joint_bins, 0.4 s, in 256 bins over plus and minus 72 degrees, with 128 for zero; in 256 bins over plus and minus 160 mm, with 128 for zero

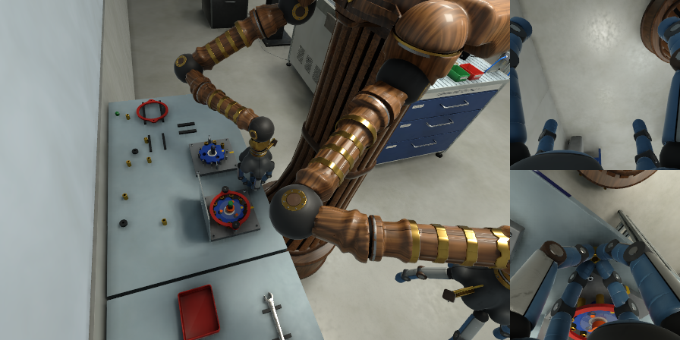R joints 24 60 -110 127 54 -94 37, 358 46 882, 0 -1 -100, 34 94 0, 10, tips 0 -15 179, 16 0 179, 0 14 179, -14 0 179. L joints 16 75 82 127 -82 -106 -20, 212 687 1110, 0 0 -100, 50 -87 0, 195, tips 0 110 179, 110 0 179, 0 -110 179, -110 0 179. Torso joints 423. Base. Camera 744 600 1763, -37 -53 -77, -87 48 9

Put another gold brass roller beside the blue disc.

134 134 135 137 137 124 124 0 128 130 126 125 128 126 128 124 125 131 128 126 128 128 128 128 128 128 128 255 128 128 128 128 128 128 128 128 128 128 128 128 128 128 128 128
